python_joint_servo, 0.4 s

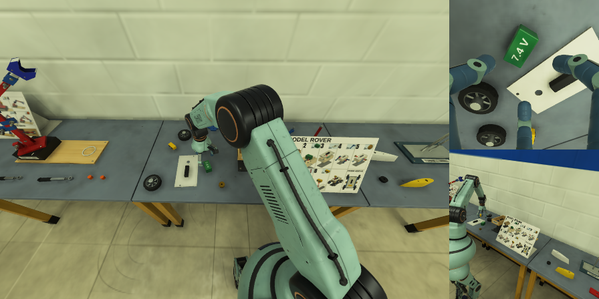R joints -28 48 82 -3 47 -78, 520 280 118, 1 0 -100, -31 95 -1, 70, tips 0 -43 147, 37 22 147, -37 22 147. Torso joints 322. Base. Camera 43 204 767, 62 -4 -78, -7 -100 0
arm.servo_j([-0.493, 0.832, 1.428, -0.053, 0.818, -1.358])
arm.gripper.move(0.070)
arm.move_thumb(0.000, -0.043, 0.147)
arm.move_index(0.037, 0.022, 0.147)
arm.move_middle(-0.037, 0.022, 0.147)
torso.move(0.322)
base.move(0.000, 0.000, 0.000)

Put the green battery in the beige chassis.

arm.servo_j([-0.489, 0.881, 1.424, -0.049, 0.771, -1.370])
